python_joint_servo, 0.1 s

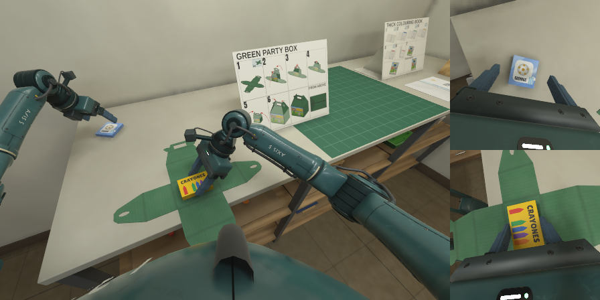R joints 54 10 -60 90 -100 86 -49, 392 94 887, -26 52 -81, 90 44 0, 58. L joints 55 47 -27 61 -123 77 -11, 631 484 930, 51 -5 -86, -9 -100 0, 100. Torso joints 369. Base. Head 2 45. Camera 111 3 1300, 71 2 -71, 3 -100 0
right.servo_j([0.941, 0.178, -1.042, 1.575, -1.744, 1.494, -0.849])
right.gripper.move(0.058)
left.servo_j([0.956, 0.828, -0.463, 1.070, -2.155, 1.336, -0.185])
left.gripper.move(0.100)
torso.move(0.369)
base.move(0.000, 0.000, 0.000)
head.move(0.032, 0.785)

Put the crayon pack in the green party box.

right.servo_j([0.926, 0.181, -1.044, 1.575, -1.757, 1.488, -0.858])
right.gripper.move(0.049)
left.servo_j([0.935, 0.796, -0.476, 1.010, -2.165, 1.266, -0.212])
